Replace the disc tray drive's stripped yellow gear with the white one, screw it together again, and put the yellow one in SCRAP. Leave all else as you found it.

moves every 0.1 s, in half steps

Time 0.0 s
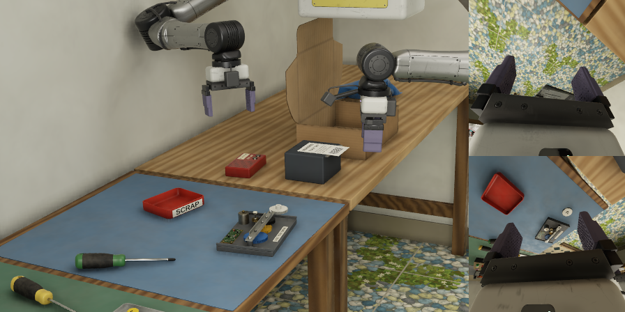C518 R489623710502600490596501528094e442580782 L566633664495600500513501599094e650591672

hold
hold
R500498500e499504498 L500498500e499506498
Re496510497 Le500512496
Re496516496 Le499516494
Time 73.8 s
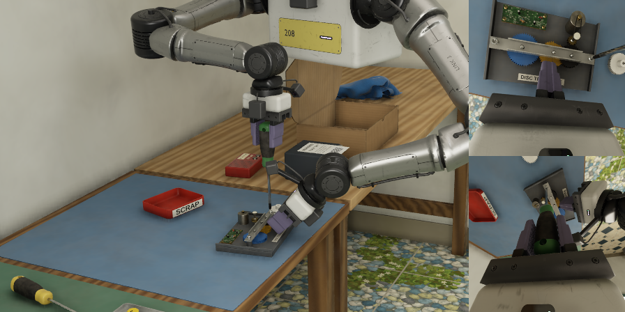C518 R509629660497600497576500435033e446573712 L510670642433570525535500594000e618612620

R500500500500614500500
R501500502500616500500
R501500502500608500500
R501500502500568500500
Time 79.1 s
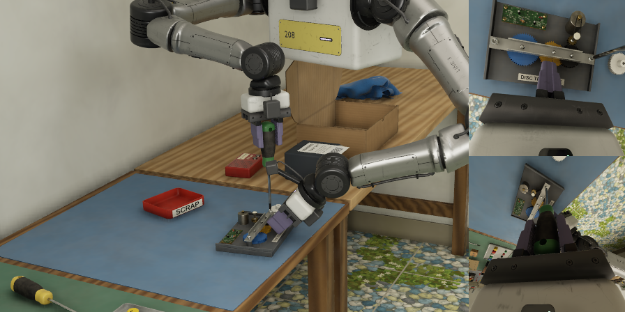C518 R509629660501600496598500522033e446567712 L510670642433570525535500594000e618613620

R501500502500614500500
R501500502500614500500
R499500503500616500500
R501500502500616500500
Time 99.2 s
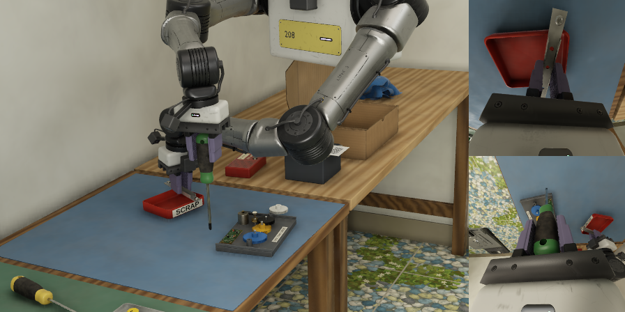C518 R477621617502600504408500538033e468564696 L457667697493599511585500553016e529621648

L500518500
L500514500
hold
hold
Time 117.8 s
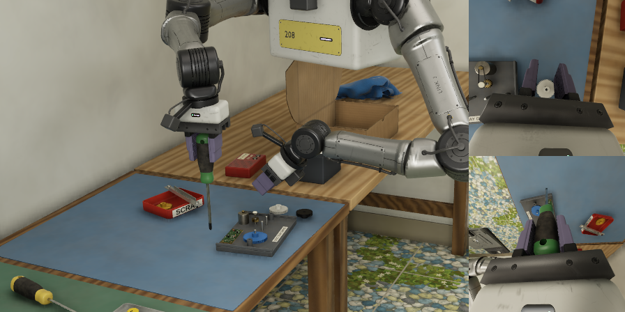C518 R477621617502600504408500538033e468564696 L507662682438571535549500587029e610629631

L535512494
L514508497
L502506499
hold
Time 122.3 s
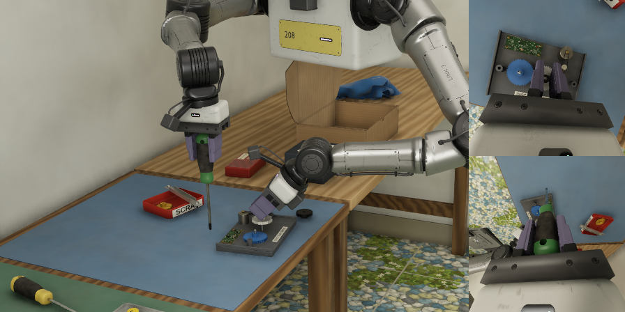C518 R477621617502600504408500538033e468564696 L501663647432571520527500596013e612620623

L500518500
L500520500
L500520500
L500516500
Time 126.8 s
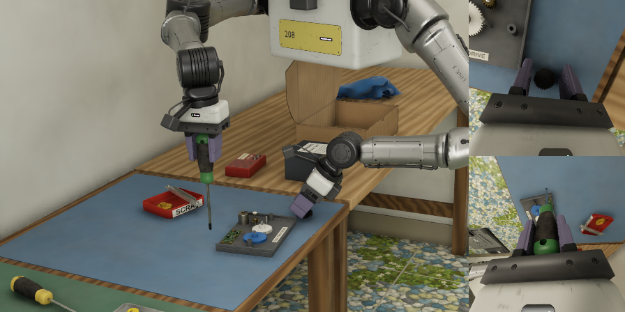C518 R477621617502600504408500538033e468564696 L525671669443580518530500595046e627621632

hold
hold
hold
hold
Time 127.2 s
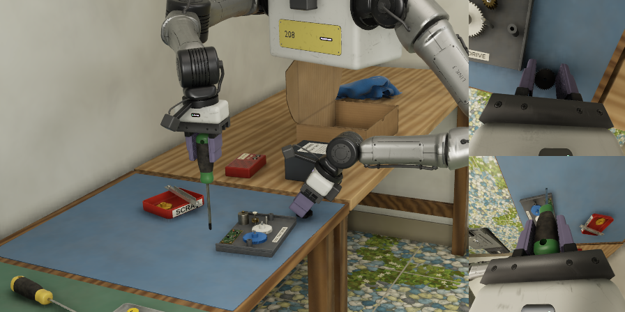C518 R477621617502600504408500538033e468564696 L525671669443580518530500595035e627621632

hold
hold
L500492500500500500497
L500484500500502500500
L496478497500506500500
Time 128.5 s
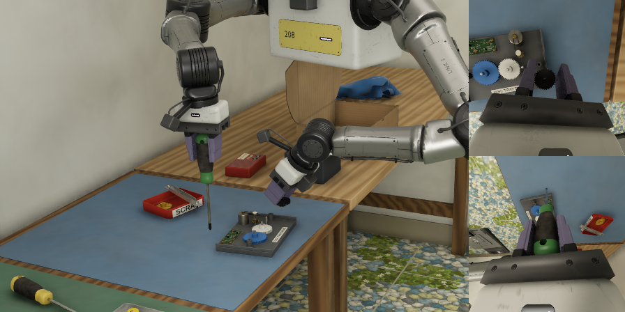C518 R477621617502600504408500538033e468564696 L511659660454580539565500576034e612614618

L451504469500528500500
L463508476500522500500
L476510483500516500500
L489510492
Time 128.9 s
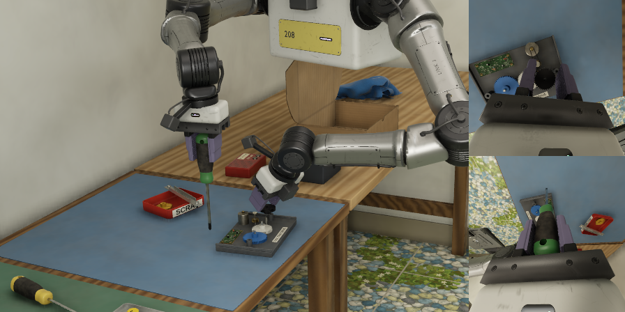C518 R477621617502600504408500538033e468564696 L504661655460580546575500566034e602614616

L496506497
hold
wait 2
L500502500
L499506498
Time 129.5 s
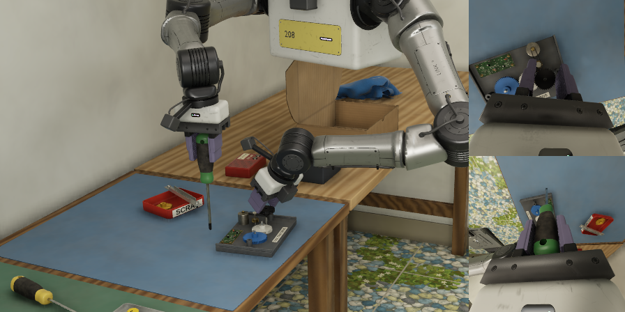C518 R477621617502600504408500538033e468564696 L504662655460580545575500566034e602614616

L499512498
L501516497e497500499
L502522499
L500526500
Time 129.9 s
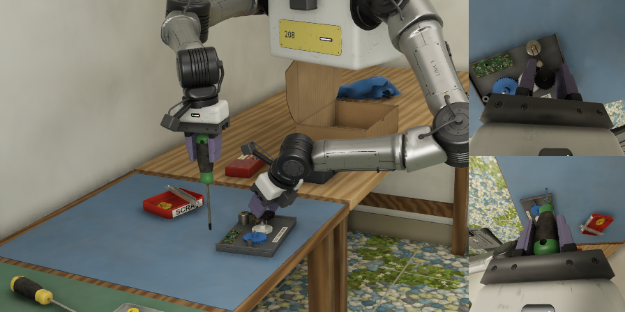C518 R477621617502600504408500538033e468564696 L504665655460580545575500566034e601615616

L500522500
L500516500
hold
hold
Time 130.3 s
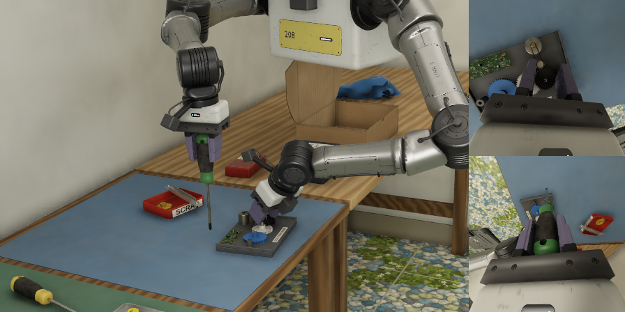C518 R477621617502600504408500538033e468564696 L504668655460579546575500566034e601616617

L500504500500500500507
hold
hold
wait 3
L498498501
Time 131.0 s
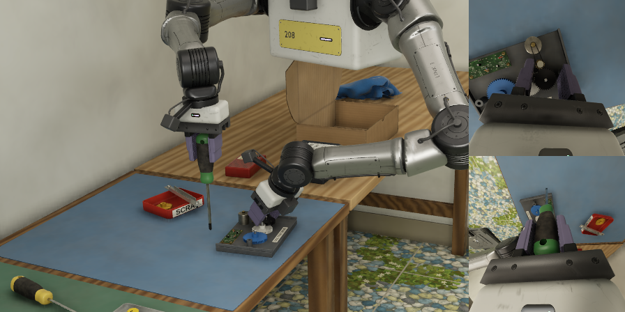C518 R477621617502600504408500538033e468564696 L504669655460580545575500566042e601616617

L498492501
L498484501
L500474500
L500470500499500498486
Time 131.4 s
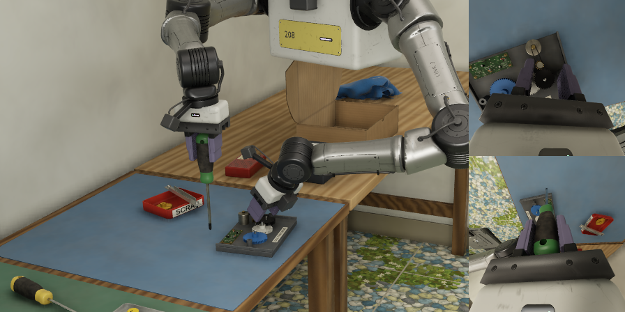C518 R477621617502600504408500538033e468564696 L504666655460580545575500566041e601615616

L490476507496502497500
L477482521494502496500
L455486540489504492500
L439488556485506488500
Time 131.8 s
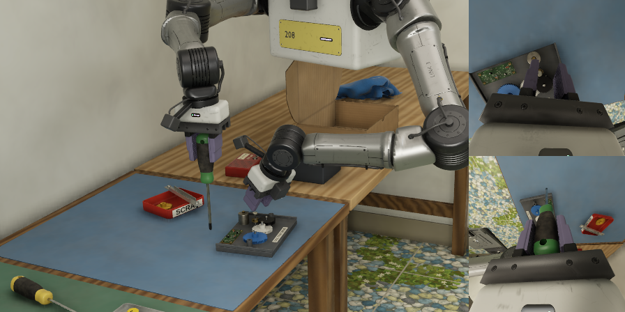C518 R477621617502600504408500538033e468564696 L500661659464583542576500565027e594617616

L427494564482508487500
L423500568480508488500
L420502572479508486500
L420502572479508486500
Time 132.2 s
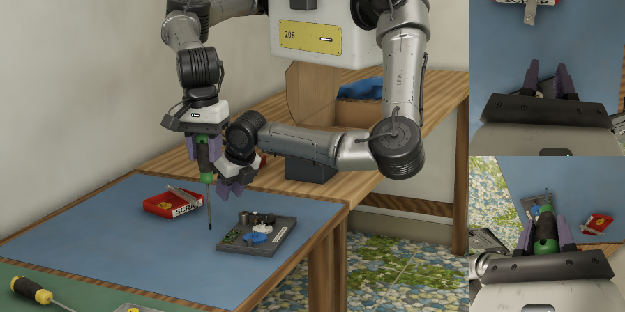C518 R477621617502600504408500538033e468564696 L483661673475591532580501560027e568622622

L419500570479508486500
L421500569479508486500
L423500568480508488500
L428502566483506488500
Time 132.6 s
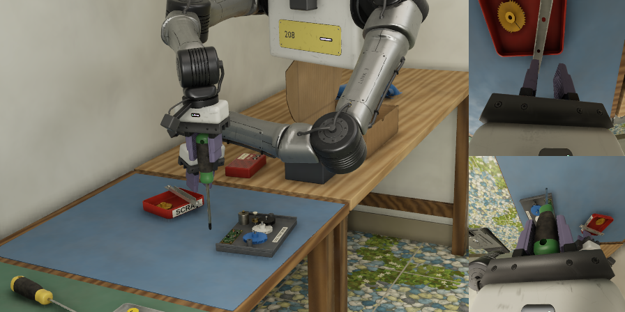C518 R477621617502600504408500538033e468564696 L466661688486597520583501555027e541621635

L442504554486504489500
L459504539489504492500
L480506517
L494506505
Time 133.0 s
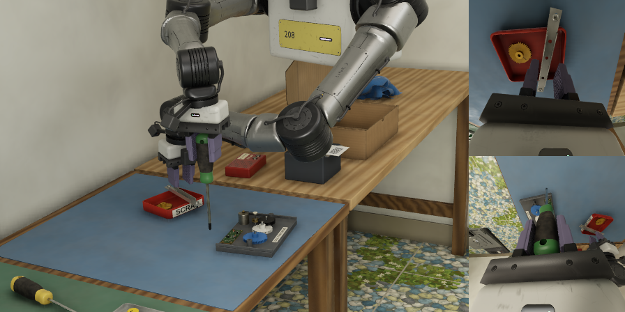C518 R477621618502600504408500538033e468564696 L457662697493599512585500553027e528618645

L500504500500500500500
hold
hold
hold
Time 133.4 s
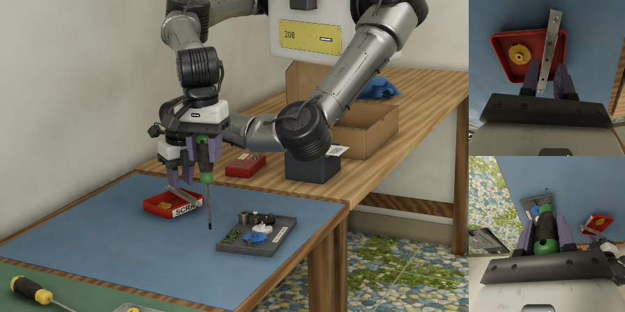C518 R477621617502600504408500538033e468564696 L457663697493599512585500553027e528618645

L501508497
L502514499
L502522499
L500526500
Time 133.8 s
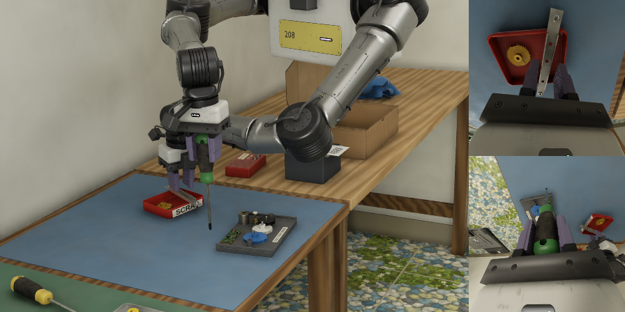C518 R477621617502600504408500538033e468564696 L457665696493599512585500553027e528619646

L500524500
L500516500
L500508500
hold
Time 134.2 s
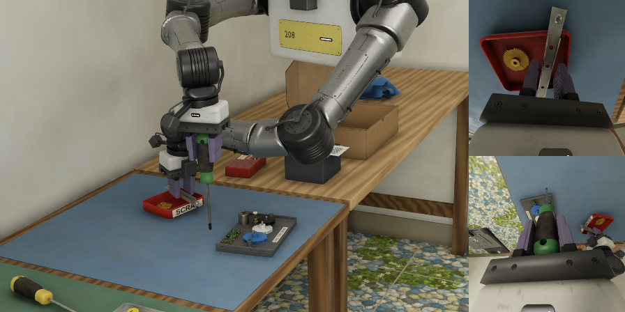C518 R477621617502600504408500538033e468564696 L457669696493599512585500553027e529620647

hold
L500500500500500500484
hold
hold
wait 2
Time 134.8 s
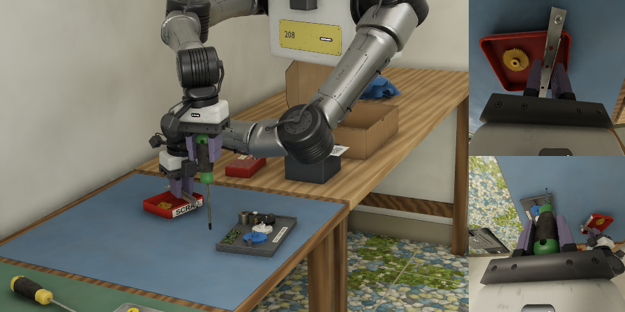C518 R477621617502600504408500538033e468564696 L457669696493599512585500553016e529620647

hold
hold
L500500500500500500495
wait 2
L500488500
L501476497
L506472490500506500500
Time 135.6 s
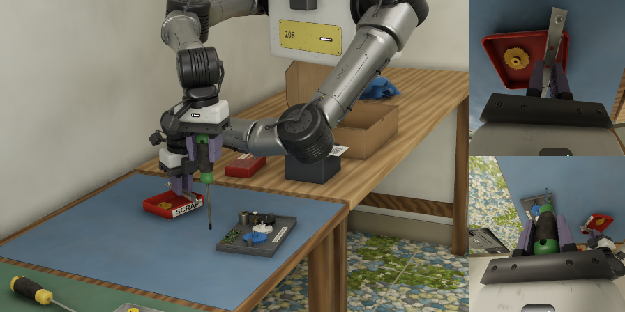C518 R477621617502600504408500538033e468564696 L457667696493599512585500553016e529619646

L517476480500512500500
L534478460500522500500
L548478444500530500500
L559484430500534500500
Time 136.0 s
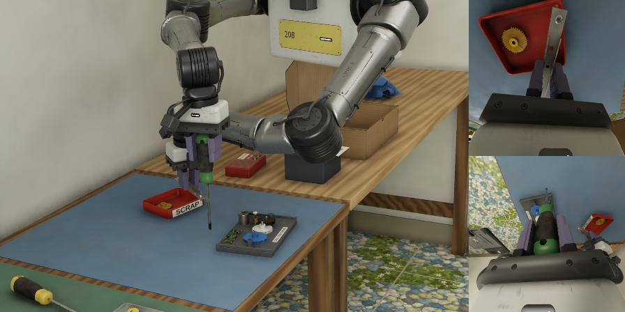C518 R477621618502600504408500538033e468564696 L463662689494599513592500539016e534616637

L567494424499536498500e565488433
L569500420499538498500
L569502420500538500500
L569500420500538500500
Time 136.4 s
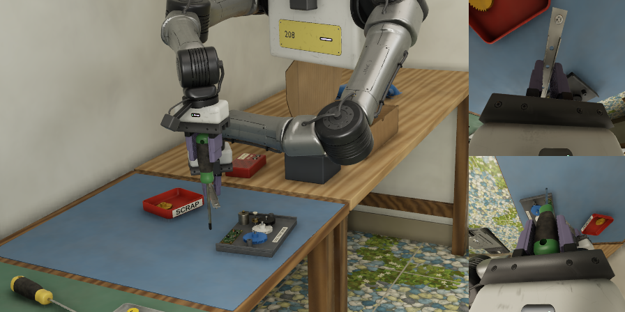C518 R477621618502600504408500538033e468564696 L478661673498599514599501513016e548613623

L569500420499536498500
L568500421499536498500
L568502421500538500500
L564506423500536500500
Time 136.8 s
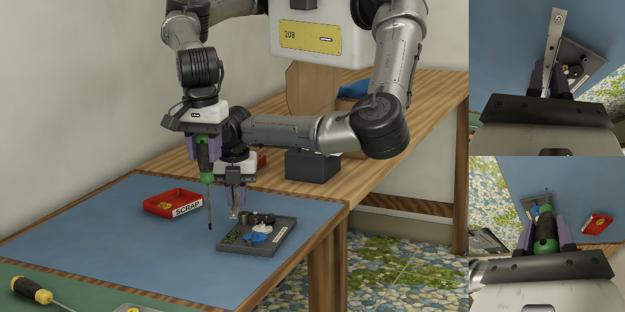C518 R477621617502600504408500538033e468564696 L493661656501599514599500486016e564606612

L560512429500534500500
L545518448499528498500
L529522465500520500500
L513518482500510500500
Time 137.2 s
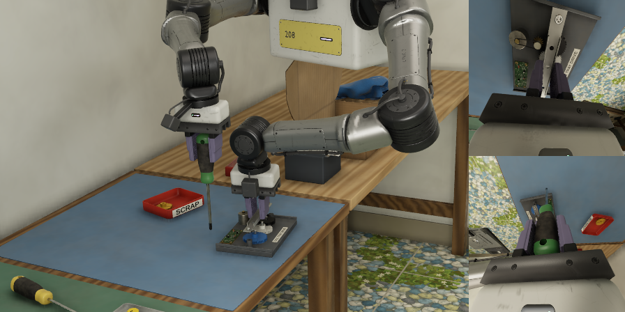C518 R477621617502600504408500538033e468564696 L503664645504599513594500466016e575603608

L505512493
hold
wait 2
L500500500
hold
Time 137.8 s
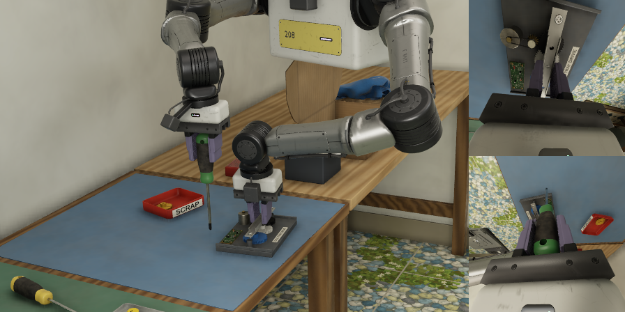C518 R477621617502600504408500538033e468564696 L504666644505599513594500465016e576603608

L500504500
L500506500500502500500
L500508500
L500508500
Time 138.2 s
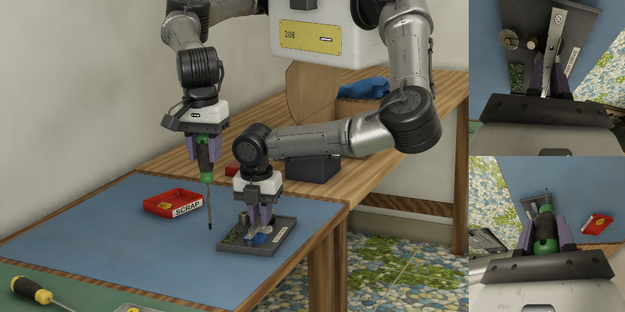C518 R477621617502600504408500538033e468564696 L503667644505599513593500464016e575603608

L500508500
L500508500
L500506500
L500506500
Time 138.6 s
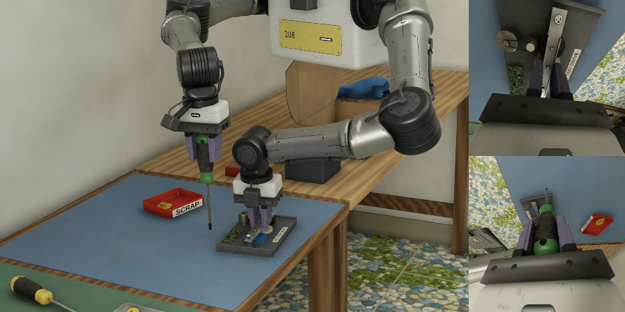C518 R477621617502600504408500538033e468564696 L503669644505599513593500464016e575604609

hold
hold
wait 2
L500504500500500500512
hold
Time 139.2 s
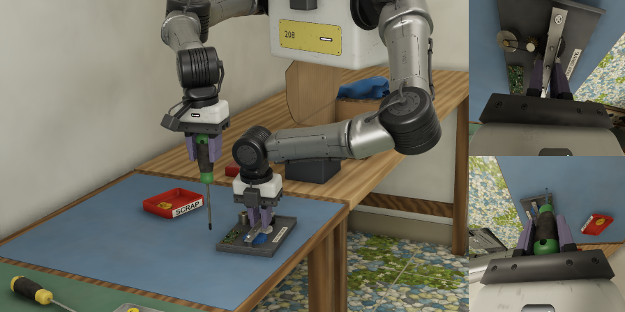C518 R477621617502600504408500538033e468564696 L503669644505599513593500464016e575604609

hold
hold
hold
hold
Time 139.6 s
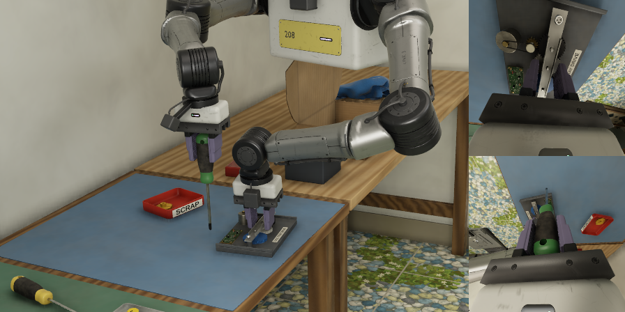C518 R477621617502600504408500538033e468564696 L503669644505599513593500464028e575604609

L502496499
L502492499
L500486500
L500482500
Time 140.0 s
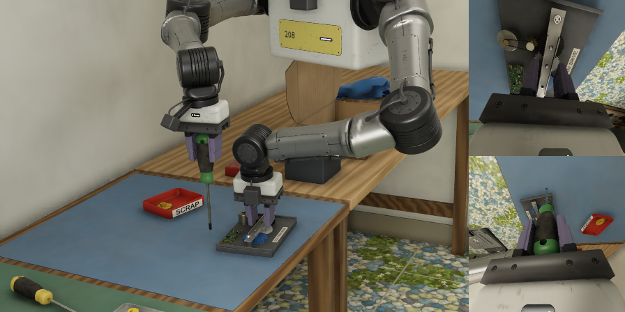C518 R477621617502600504408500538033e468564696 L504667644505599513593500464028e575604608

L500484500500496500473
L500490500503492501500
L503496501508484503500
L504498500512476505500
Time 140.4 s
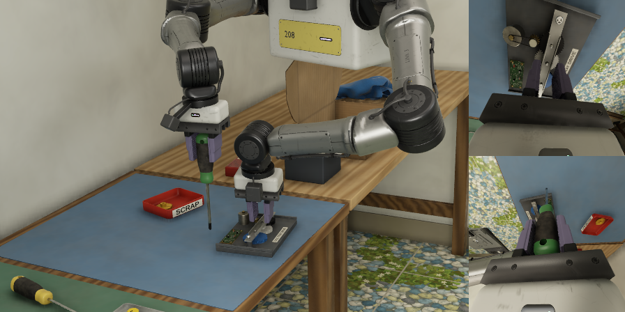C518 R477621617502600504408500538033e468564696 L504665644502599517596503472018e577603608

L507496501514470506500
L507496501514466506500
L505496502514466506500
L505496502514466506500
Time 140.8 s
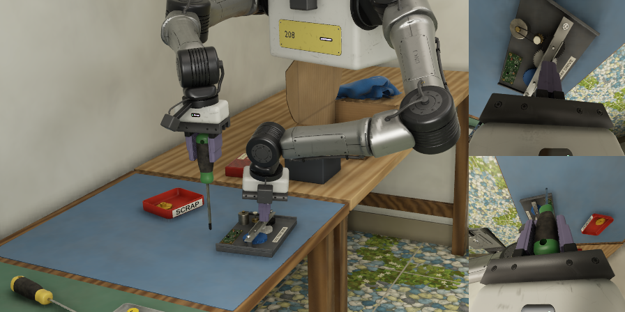C518 R477621617502600504408500538033e468564696 L505664644492596526600509496000e584604608

L506496499515466508500
L508498498515464508500
L508498498516464505500
L506498499516466505500
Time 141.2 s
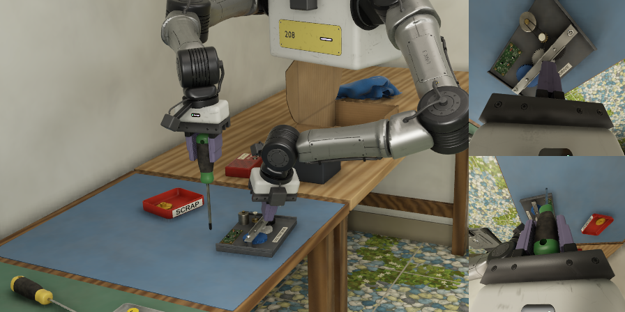C518 R477621617502600504408500538033e468564696 L507664644480592534596512524000e593605608

L506498499515466508500
L506498499515464508500
L506500499514464506500
L504502498514466506500
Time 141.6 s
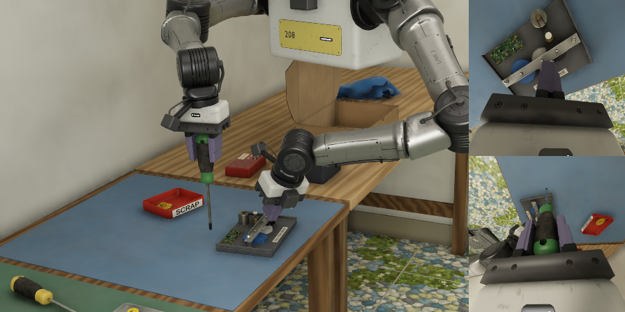C518 R477621617502600504408500538033e468564696 L508664644466587536586513549000e601605610

L504506496515466508500
L504508496517464507500
R505500506500498500500 L505508497517464507500
R514502515500494500500 L503506496515466508500
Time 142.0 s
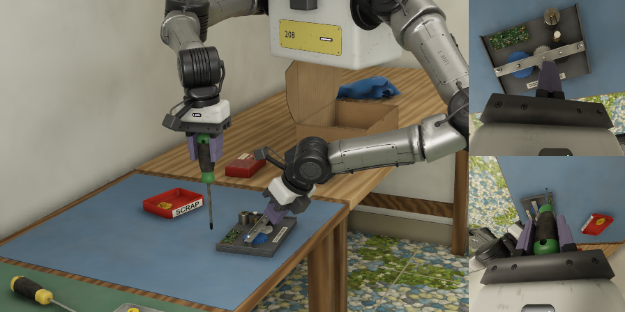C518 R478621618502600504407500537033e467563697 L509665643452580536570510571000e608606612

R526506529500486500500 L503508496514466506500
R543510545500476500500 L504508496514464506500
R555510560500472500500e457484526 L504508496514466506500e516504510
R562512565500468500500e463484523 L504508496514468506500e525508514
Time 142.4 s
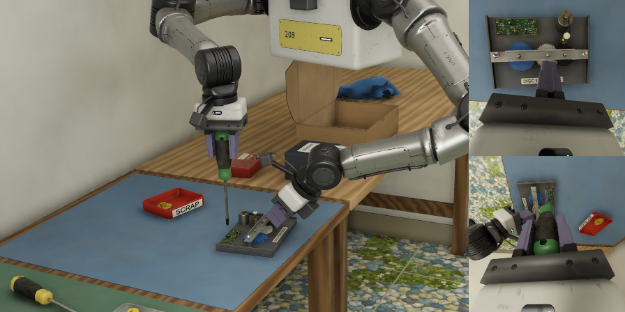C518 R487623629501600504402500521033e459561701 L510667642441574530550504587000e613607614

R559510569502466499500e467488523 L504508496513472507500e524512517
R555508573502466499500e467492523 L505510497509476504500
R547504579502468499500e468490525 L502510499506484504500
R542502582502466499500e467486528 L499508498
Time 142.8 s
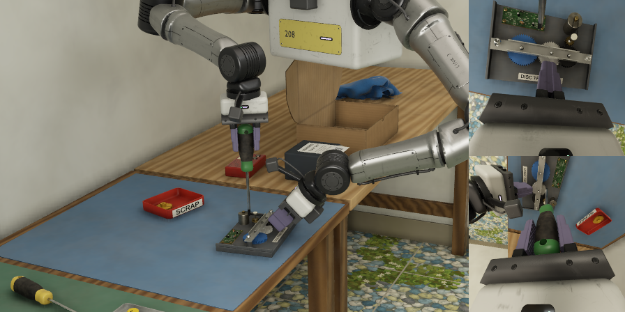C518 R498625645500600504400500496033e452559706 L510669642434570526536500593000e617609617

R542502579500466500500 L499508498
R548502572500468500500 L499510498
R546506555502472499500 L500512500
R537512537502478499500 L500512500
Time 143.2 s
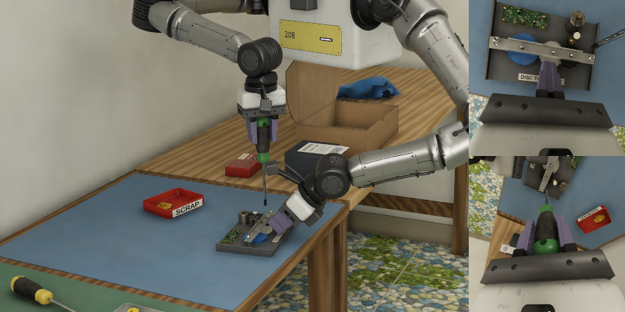C518 R507626658499600504403500474033e449557709 L510670641433570526536500593000e617610618

R524516521502486499500 L501512502
R512514510500494500500
R504510503500498500500 L502512504501500497500
R501506502500498500500
